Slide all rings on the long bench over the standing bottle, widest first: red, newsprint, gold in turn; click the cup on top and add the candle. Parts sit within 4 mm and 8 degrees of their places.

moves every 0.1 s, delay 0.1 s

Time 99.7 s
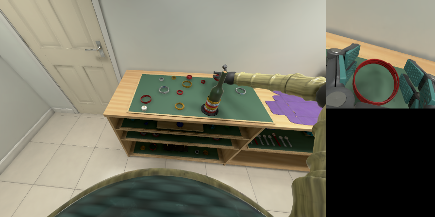C548 R619652478510547588599500489082e644570325

hold
hold
hold
hold
R499491499
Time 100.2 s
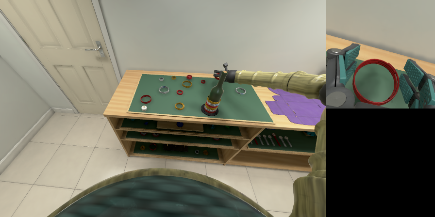C548 R619650478510547588599500489082e644568325

R499481498
R497467494
R494457489500499500500
R491451482500498500500
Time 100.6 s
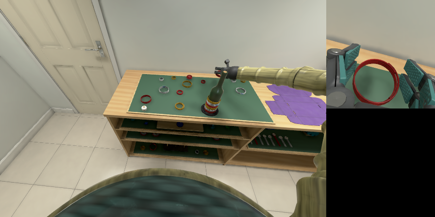C548 R618640477510547588599500489082e645563323

R488452476499497500500
R486454472499496500500e511461476
R485456471500496500500e511463474
R485456470500496500500e511467473
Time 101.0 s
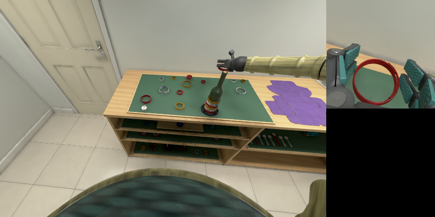C548 R613620466506547588600500494082e650548314

R485456469499496500500
R485456469499496500500
R485456470500496500500
R484456470500496500500
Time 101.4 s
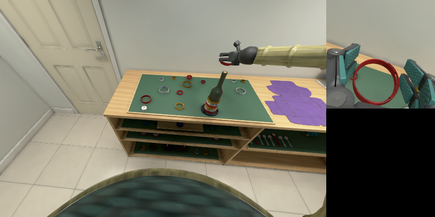C548 R607601453501547588600500499082e655534302

R484458468499496500500
R482462465499495500500
R480468460500495500500
R478478456500494500500
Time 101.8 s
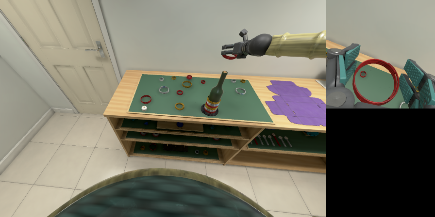C548 R599583436494547588600500506082e659522285

R477487453500494500500
R476496452499494500500
R476503451499494500500
R477505454500493500500
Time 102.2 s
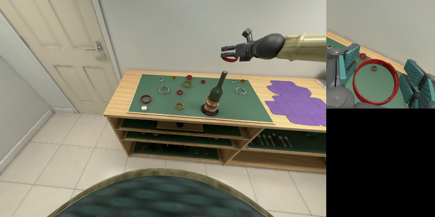C548 R591580418488547587599500514082e664522274

R479506459500494500500
R484506468499496500500
R488506478499497500500
R493506489
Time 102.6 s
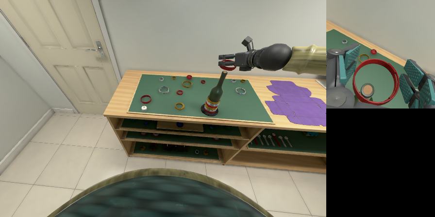C548 R583582402481547586598500521082e670527264

R497506496500499500500
R499504500
hold
hold
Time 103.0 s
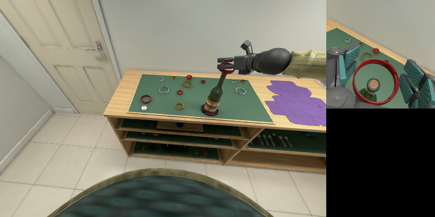C548 R582584401480547586598500522082e671529263

hold
R499509500
R500520500
R500535500
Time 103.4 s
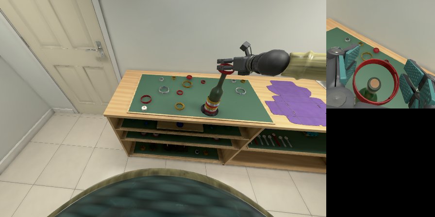C548 R582587401480547586598500522082e671529264

R500546500
R500551500
R500549500
R499538499
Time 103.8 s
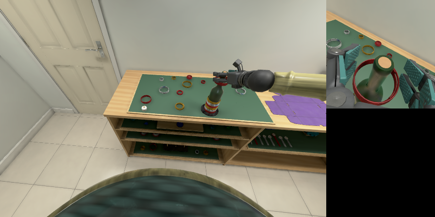C548 R582606401481547586598500522082e673540269

R498528499
R498519499
R499514500
R500512500
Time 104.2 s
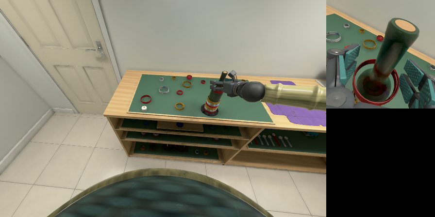C548 R582617400480547586598500522082e674548273

R500513500
R500512500
R499512499
R499512500
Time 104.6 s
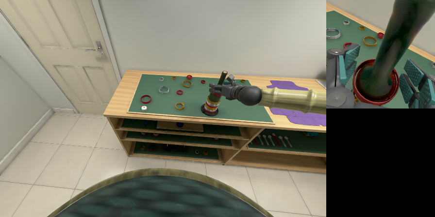C548 R582623400480547586598500522082e674551274

R499514500
R499519500
R500523499
R500522499
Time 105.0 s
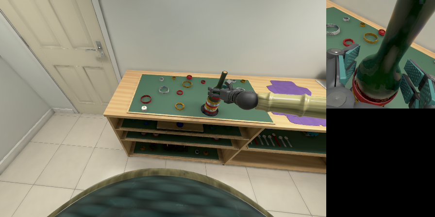C548 R582630400480547586598500522083e675554276

R499517500500500500521
R499509500
hold
hold
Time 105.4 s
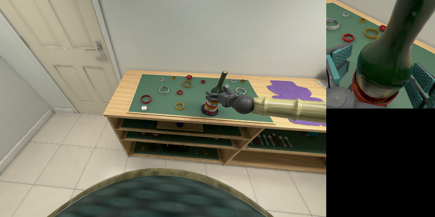C548 R582636400480547586598500522104e674558278

hold
hold
R501500492
R503499481
R507498467
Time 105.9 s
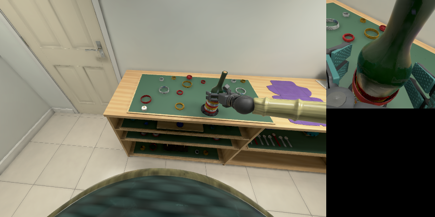C548 R582636399480547586598500522104e675559277

R509498457
R508499451
R502501451
R488504461
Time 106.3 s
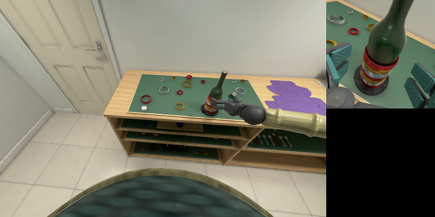C548 R586636379480547586598500522104e682567254

R472508473
R458511487500501499500
R450512497500502500500
R447513504
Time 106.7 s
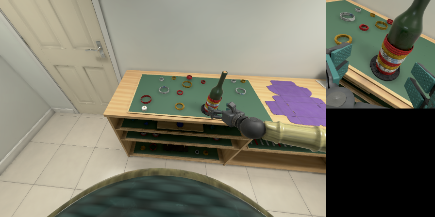C548 R576639369481547586598500521104e681566261

R448512508
R449511516500501500500
R451511524
R455509533
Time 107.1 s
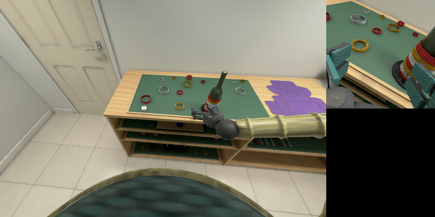C548 R554644373483547587598500519104e667563294

R462507539
R468505543500501500500
R471505546
R472504547
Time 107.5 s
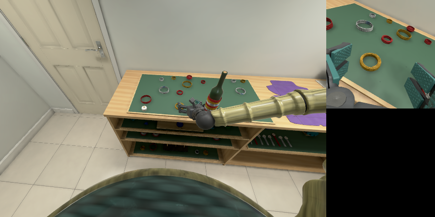C548 R537648389484547587598500518104e649563319

R472504547
R473504547500500500500
R473504548
R473504548
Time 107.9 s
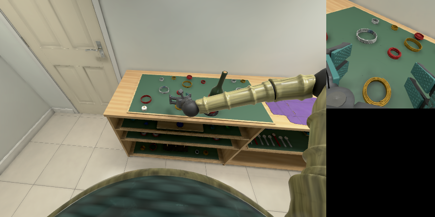C548 R524650410484547587598500518104e634563333

R474504547500501500500
R474504547
R474504547e463502521
R477504543
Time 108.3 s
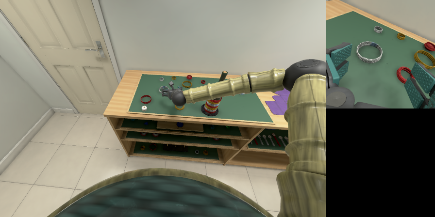C548 R512652430485547587599500517104e619565343

R480503537500500500500
R487502527
R492500517
R498499509
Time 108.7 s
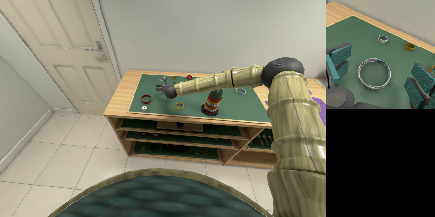C548 R503654446485547587599500516104e605567350

R500499503
hold
hold
hold
hold
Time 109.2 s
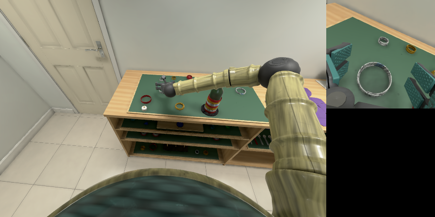C548 R502654448485547587599500517104e604567351

R501500500
R502500500
hold
hold
hold
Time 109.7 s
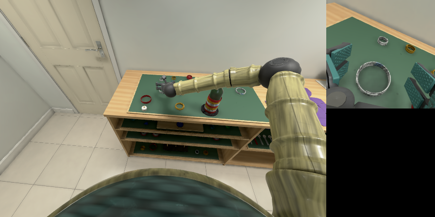C548 R503654448485547587599500517104e604567351

R499505505
R498511510
R498517512
R498520512
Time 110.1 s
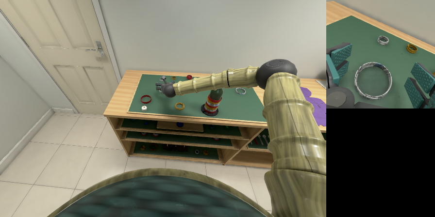C548 R502657451485547587599500517104e603569351

R498518507
R499513503
R500507500
R500503500
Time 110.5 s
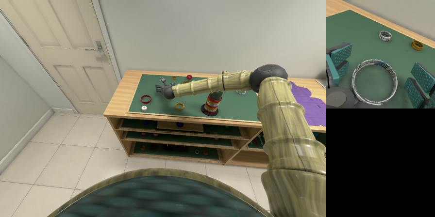C548 R502664454485547587599500517104e600575353

hold
R500499500500500500478
hold
R500500500
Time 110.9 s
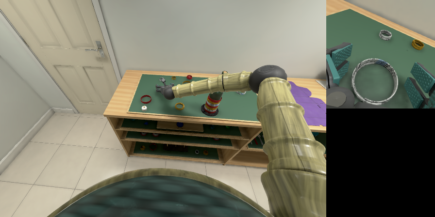C548 R502665454485547587599500517097e600576353

hold
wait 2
R500499500
R500492500
R499483500
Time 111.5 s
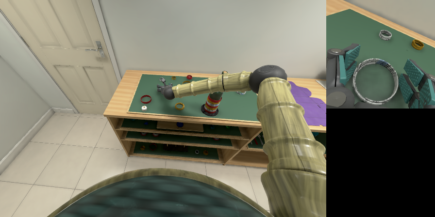C548 R502665454485547587599500517082e600576353

R499473499
R500469499
R500473500
R499482500
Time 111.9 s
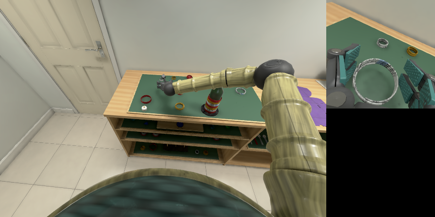C548 R502653454485547587599500517082e602567351

R499491500
hold
hold
R505494497
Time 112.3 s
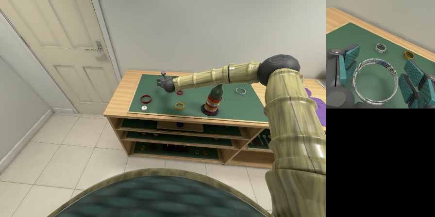C548 R502650454485547587599500517082e602565351

R511488493
R520478487
R527472482e529474483
R531467479500499500500
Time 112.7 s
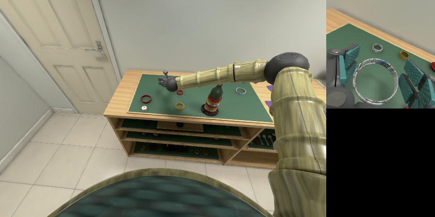C548 R508643450485547587599500516082e611558346

R532465478
R533464478
R534464478500499500500
R534464478
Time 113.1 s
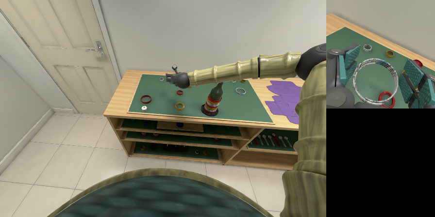C548 R520631441484547587598500517082e623550338

R534463478
R533463478
R533464478500499499500
R533464478
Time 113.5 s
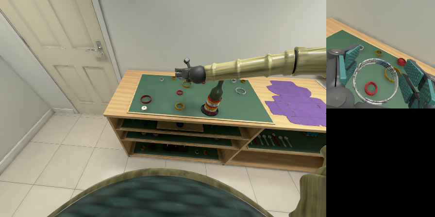C548 R535615432484547587598500518082e638540324

R534464478499499500500
R533463478
R533464478500499500500
R534465478
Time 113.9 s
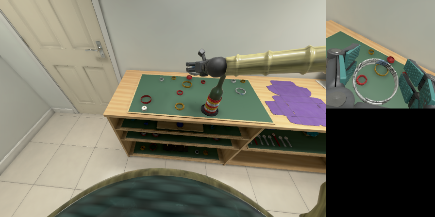C548 R549600422482547587598500520082e650531306

R536467477
R538471475500499500500
R539476474
R539485475
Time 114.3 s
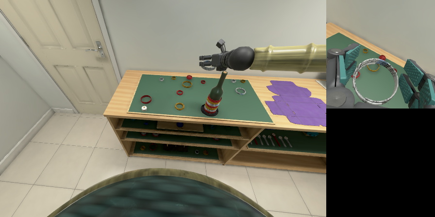C548 R567585411481546587598500521082e665528279

R536493477
R529500482499499500500
R520503487
R510505493
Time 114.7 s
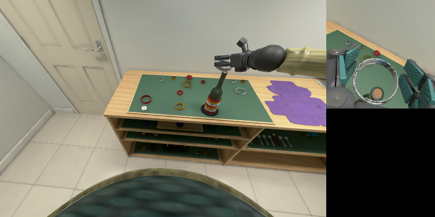C548 R580582402480547586597501522082e671533266

R502505498
hold
R500501500
R500499500
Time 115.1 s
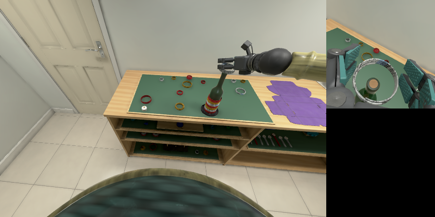C548 R582584400480547586597501523082e673535263

hold
hold
hold
R498500500
hold
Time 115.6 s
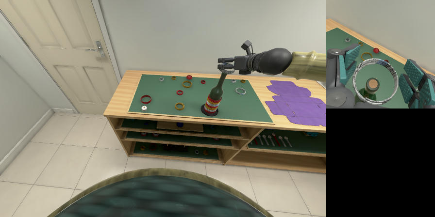C548 R582584401480547586597501522082e673535264

R498500500
hold
hold
hold
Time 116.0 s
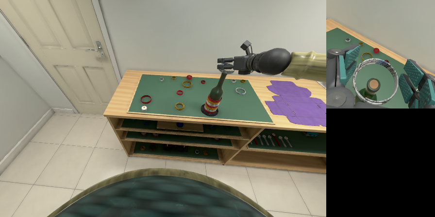C548 R582584401480547586597501522082e673535264

R499507500
R499517500
R500531500
R500542501
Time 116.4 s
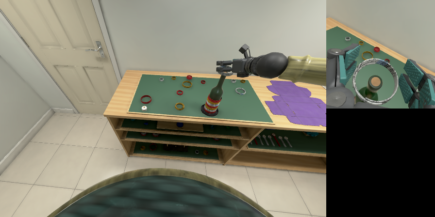C548 R582589401480547586597500522082e674536265

R500548500
R499548500
R499540499
R499531499
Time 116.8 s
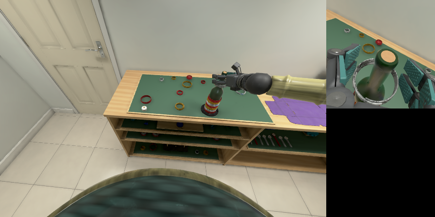C548 R582609401480547586597501522082e675546269

R499521499
R499515500
R499512500
R499511500
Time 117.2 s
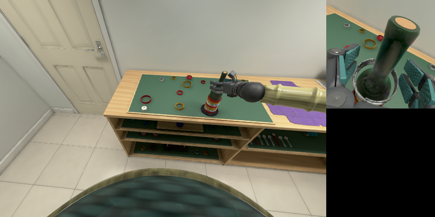C548 R582618401480547586597500522082e675552272

R500511499
R500511500
R499512500
R499512500
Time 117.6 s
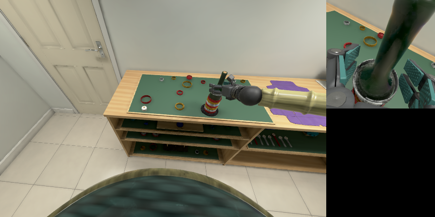C548 R582623401480547586597500522082e675554273

R499513500
R499514499
R499514500
R500514500500500500522
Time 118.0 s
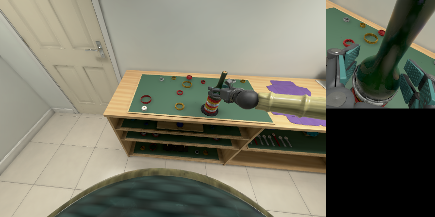C548 R582630400480547586597500522082e675558275

R500508500
R499502499
hold
hold
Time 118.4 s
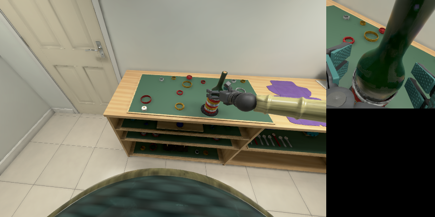C548 R582632400480547586597500522104e675559276

hold
R501500492
R504499481
R508498467
R510496457
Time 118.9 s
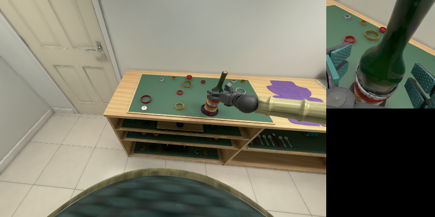C548 R583632395480547586597500522104e678561268

R509488458
R508479465
R504465479
R501453490
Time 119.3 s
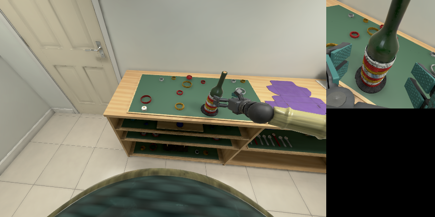C548 R587627380480547586597500522104e683566252

R499445497
R500443499
R500443500
R500444500
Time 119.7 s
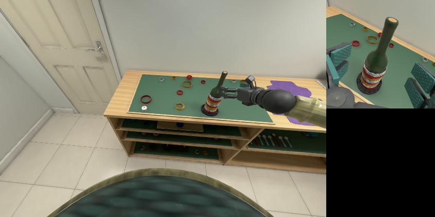C548 R587605377480547586597500523104e684564243

R499445502500501499500
R496445506501502500500
R491453516500505500500
R487464527500508500500
